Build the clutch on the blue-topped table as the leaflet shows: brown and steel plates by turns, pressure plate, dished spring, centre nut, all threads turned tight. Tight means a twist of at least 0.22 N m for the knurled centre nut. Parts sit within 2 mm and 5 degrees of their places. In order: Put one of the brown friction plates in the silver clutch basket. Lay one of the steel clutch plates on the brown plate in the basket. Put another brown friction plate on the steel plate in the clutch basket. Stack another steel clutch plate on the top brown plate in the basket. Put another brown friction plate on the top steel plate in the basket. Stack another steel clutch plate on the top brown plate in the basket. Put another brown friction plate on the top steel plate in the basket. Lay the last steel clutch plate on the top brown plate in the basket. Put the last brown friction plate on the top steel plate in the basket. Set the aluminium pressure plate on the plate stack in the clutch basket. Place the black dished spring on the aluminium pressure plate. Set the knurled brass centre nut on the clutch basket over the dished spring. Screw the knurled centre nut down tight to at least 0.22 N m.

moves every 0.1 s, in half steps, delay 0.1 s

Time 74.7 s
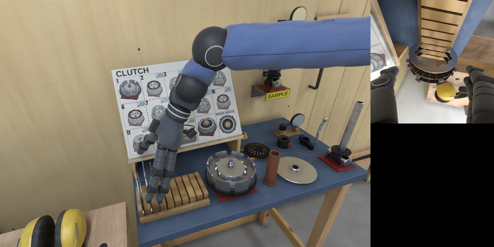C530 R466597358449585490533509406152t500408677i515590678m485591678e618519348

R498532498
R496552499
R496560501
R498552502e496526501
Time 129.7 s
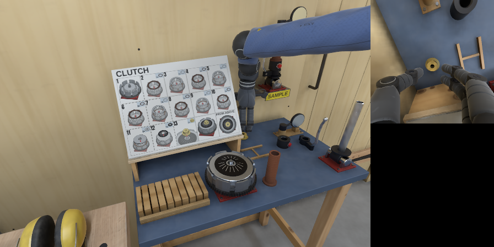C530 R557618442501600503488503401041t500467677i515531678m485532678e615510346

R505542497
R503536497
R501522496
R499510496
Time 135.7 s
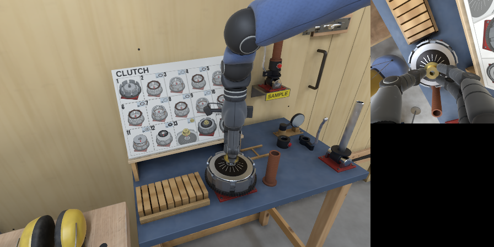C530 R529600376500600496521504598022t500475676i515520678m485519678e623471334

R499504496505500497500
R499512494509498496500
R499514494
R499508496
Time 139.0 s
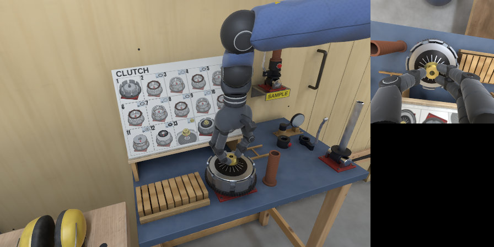C530 R528603376500600501403500475021t500475676i515519678m485517677e632502346

R501500494500598500500
R501500496500600502500e499512504
R501502494500596500500e494496499
R499500494502594500500
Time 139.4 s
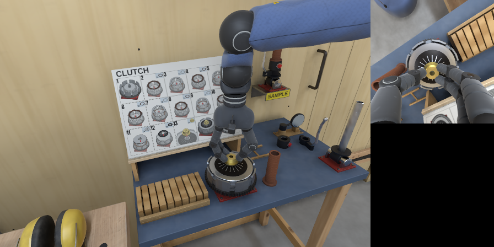C530 R529603376501600501409500542021t500475676i515519678m485517677e631501346

R499500494502594500500e499516504
R499502494500600500500
R499500496500580500500
R499500496500540500500
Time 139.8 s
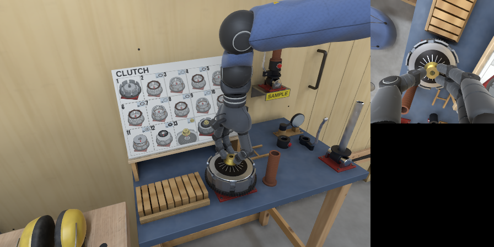C530 R529603376501600501457500590021t500475675i515519678m485518677e631502346

hold
R499500496500502500500
hold
hold
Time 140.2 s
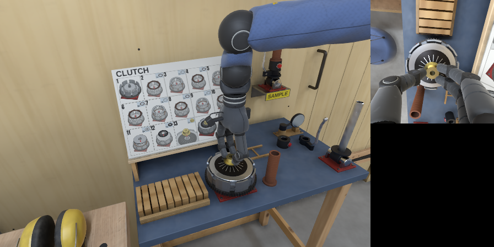C530 R529603376502600501474499597021t500475675i515519678m485518677e631503347

R498496498
hold
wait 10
R499498496500496500500t500509498i500489496m500494498e496498499
R499502496500490500500t500503499i500496498m500498499e495486497
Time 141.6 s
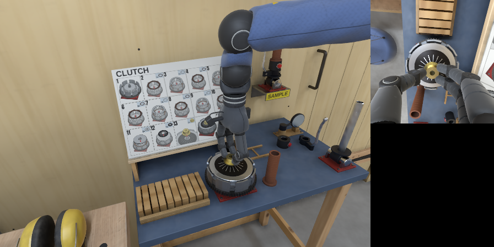C530 R529603376501600501474500597021t500475676i515519678m485518677e631503347

R499502496500478500500t500499500i500501500m500501500e495478495
R499500496500464500500t500498500i500502500m500502500
R499500496500436500500t500497500i500503500m500503500
R499500496500412500500t500496500i500503500m500504500
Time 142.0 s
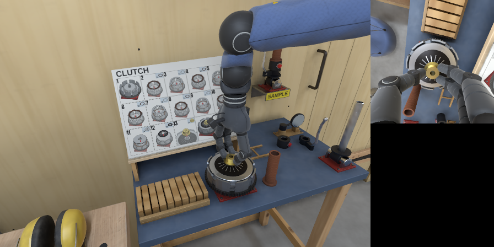C530 R529603376501600501456500590025t500473676i515522678m485520678e631499346

R499500496500398500500t500497500i500503500
R499498496498398500500t500501500i500503501m500503500
R497498495498398500500m500501500
R498498498500398498500i500501500e490476491
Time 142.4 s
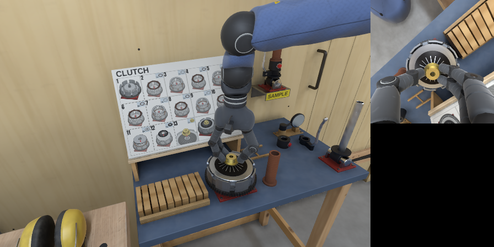C530 R529603376500600501408500538030t500471676i515525678m485524678e631496345

R498496498500398500500t500500501i500503500m500503500
R498494498500398500500t500499500m500504500
R500496498500398500500t500499500e490474491
R498496498500398498500
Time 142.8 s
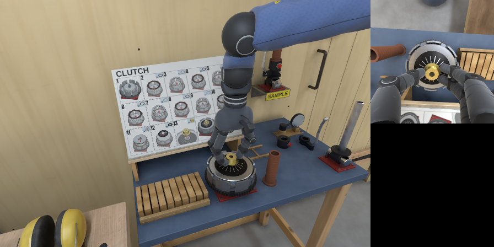C530 R529603376500600501406500466033t500472676i515528678m485527678e630491343

R498496498498398500500t500499500
R498496498498398500500e486474489
R500496498500398500500
R499496496500396500500
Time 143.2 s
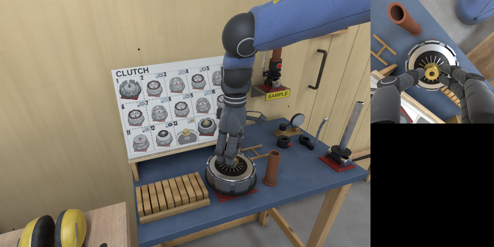C530 R529603376500600500453500412035t500471676i515528678m485528678e628484340

R498496498500394500500e483470486
R498498498500394500500
R498496498500394500500
R500498498500394500500e477470483
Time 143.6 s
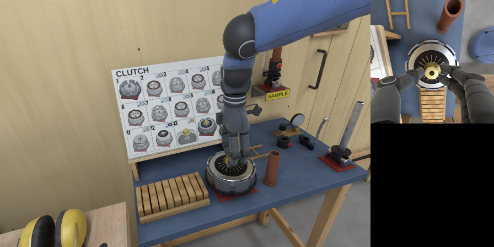C530 R529603376500600500527500404035t500471676i515528678m485528678e625477337

R500496498500394500500
R500496498500394500500
R498496498500394500500t500499501e472468479
R498496498500394500500
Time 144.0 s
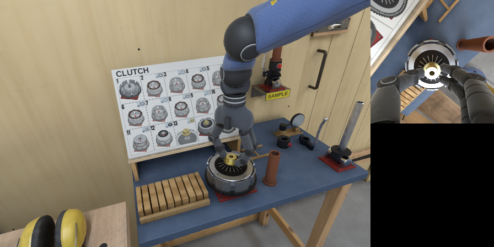C530 R529603376501600500587499450035t500471676i515528678m485528678e620469333

R499496496500392500500
R499496496500390500500
R498496498500388500500e465468474
R498496498500390502500
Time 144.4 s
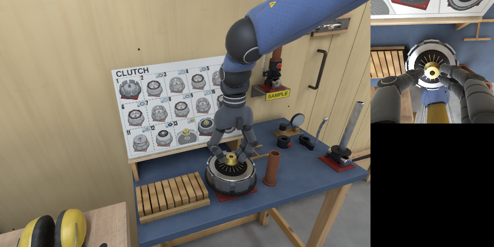C530 R528603375501600500597499526036t500470677i515528678m485528678e614461327

R500496498500394502500
R500496498500402500500e487496493
R500496498500404500500e495506503
R498500498500406500500e499510506
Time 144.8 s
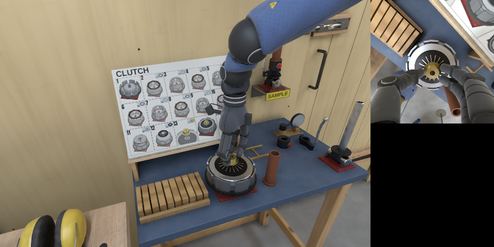C530 R528603376501600500553499585036t500470677i515528678m485528678e609455322

R498498498500434500500
R499498496500472500500
R499496496500494500500
hold
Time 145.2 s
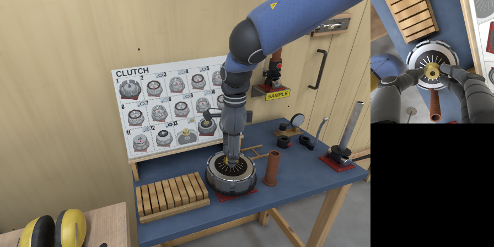C530 R529603376500600500517500599036t500470677i515528678m485528678e609455322

Rt500504500i500497500m500498501e500512508
R498496498500502500500t500506500i500495500m500496501
R498496498500504500500t500506500i500495500m500495500e509518516
R498496498500504500500t500506500i500495500m500494500e507518514
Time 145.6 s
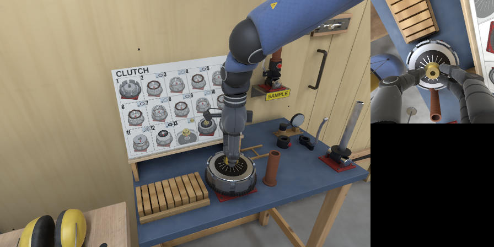C530 R529603376500600500518500598029t500474677i515525678m485526679e610456322

R500498498500506500500t500501500i500495500m500494500e504514511
R500496498500506500500i500495500m500494500e499510506
Rt500504498i500498499m500498499e499510506
R498498498500506498500t500510497i500496498m500496498
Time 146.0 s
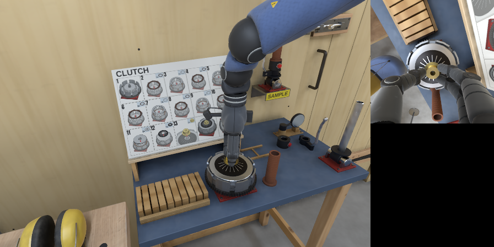C530 R529603376500600500521500598024t500474677i515521679m485521679e612457324

R498496498500510498500t500515495i500492497m500492497
R498496498502518500500t500516494i500490496m500490496
R500496498502528500500
R500496498500558500500m500489496
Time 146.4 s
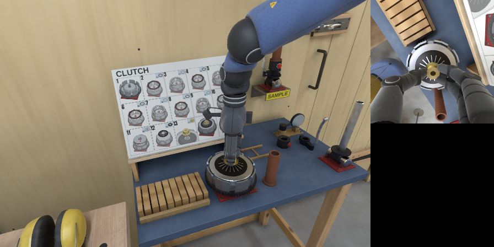C530 R529603375501600500531499595021t500477677i515521678m485521678e612458324

R500496498500590500500i500490497m500490497
R500496498502606500500
R500496498502612500500
R500496498500612500500
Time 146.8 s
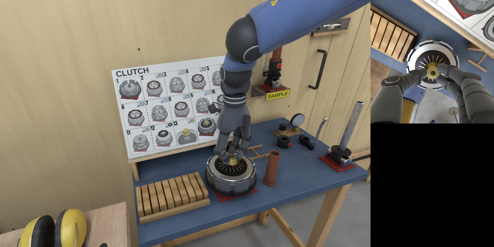C530 R528603376500600500587500550021t500477677i515521678m485520678e619466330

R500496498500608500500e515540526
R501496496500608500500
R501496496500606498500
R501496496500606498500
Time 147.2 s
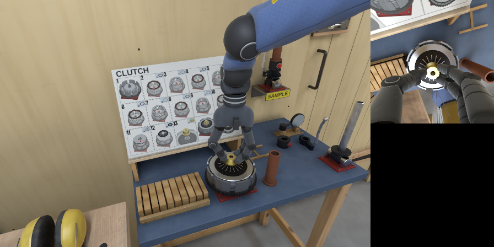C530 R528603376500600500599500484021t500476677i515520678m485520678e622471334

R501496496500606500500e512540519
R501496494502606500500
R501496494500606498500
R501498494500606500500
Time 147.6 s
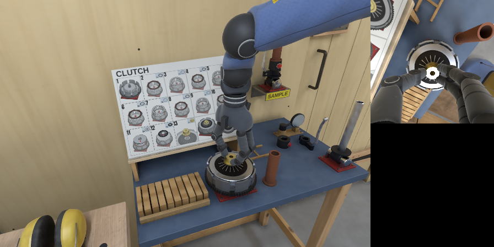C530 R528603376500600501560500420021t500476677i515519678m485519678e626479338

R501498494500606500500e507538516
R501496494500604500500
R499498494500604498500
R499498494500602500500e501536513
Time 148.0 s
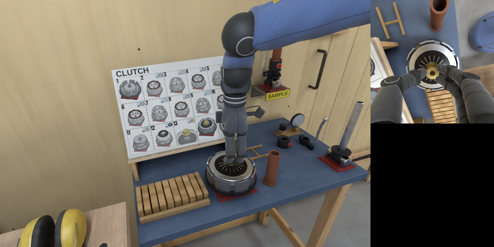C530 R529603376500600500489500401021t500476677i515519678m485519678e629486341

R499496494500602500500
R499498494500602500500
R499498494500602500500e500532510
R497496493500602500500
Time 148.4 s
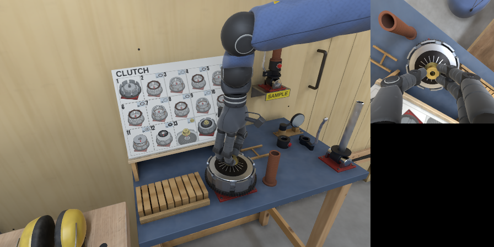C530 R529603376500600500425500434021t500476677i515519678m485519678e630493344

R497496493500602500500
R497498493500600500500
R497498493500600500500e498528508
R497496493500602500500
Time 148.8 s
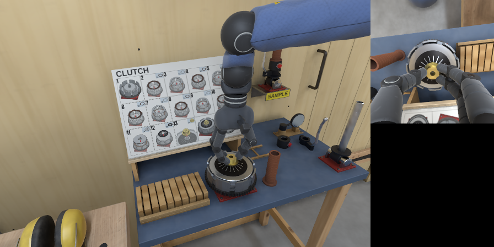C530 R529603376500600500400500501021t500476677i515520678m485520678e632499345

R497498495500600500500e495512503
R497498495500596500500
R497496495500594500500e493510503
R497496495500594500500e492494498
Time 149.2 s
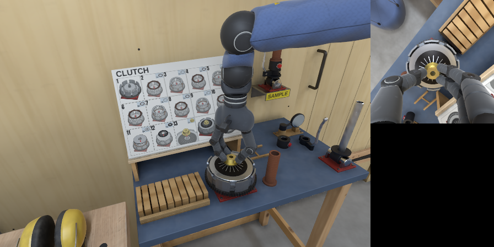C530 R529603376500600500425500566021t500477676i515520678m485520678e632501346

R497496497500594500500e492492498
R497496497500572500500
R498496498500536500500
hold
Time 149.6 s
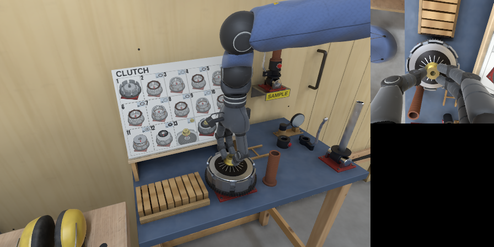C530 R529603376500600500473500596021t500477676i515520678m485520678e631501346

hold
R498496498500496500500t500512496i500493497m500493497e492494498
R498496498500490500500t500504499i500498499m500498499e493482494
R497496497500478500500t500499500i500501500m500501500e492474492
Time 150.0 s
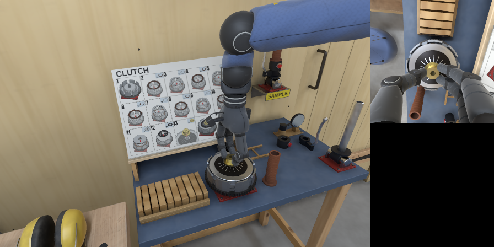C530 R529603376501600500472500596021t500476677i515520678m485520678e631500346

R498496498500464500500t500498500i500502500m500502500
R498498498500438500500t500497500i500503500m500503500
R499498496500412500500t500497500i500504500m500504500
R499496496500400500500t500495500i500506500m500507500
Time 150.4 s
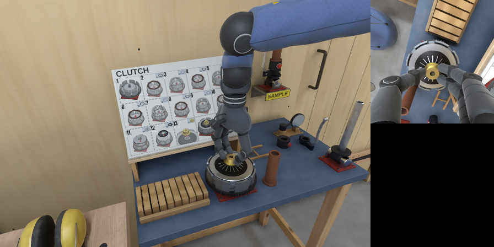C530 R529603376501600500442500581027t500473677i515523678m485523678e630495344

R498496498500398500500t500497499
R500498498500400500500t500499500e489480493
R498498498500398500500m500501500
R498496498500398500500
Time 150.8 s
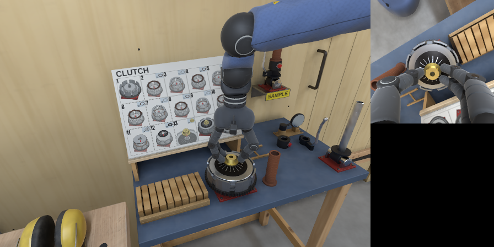C530 R529604376500600500402500521036t500470677i515528678m485529678e630491343

R498496498500398500500e486474491
R500496498500398498500
R500496498500396500500
R499498496500394500500e485472486
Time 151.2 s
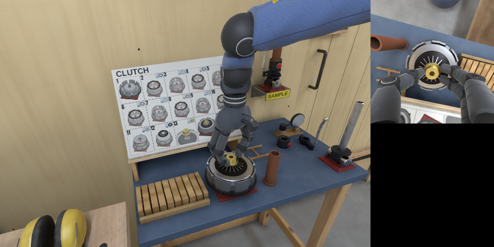C530 R529603376501600500414501450036t500470677i515528678m485529678e627485341

R499496496500392500500
R498494498500394500500
R500496498500394500500e479468485
R500498498500394500500
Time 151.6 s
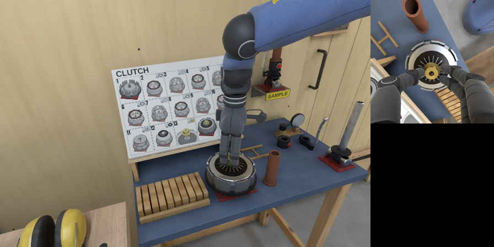C530 R529603376500600500474500404036t500470677i515528678m485529678e625478337

R498496498500394500500
R498496498500392500500e473470482
R498496498500394500500
R499496496500394500500
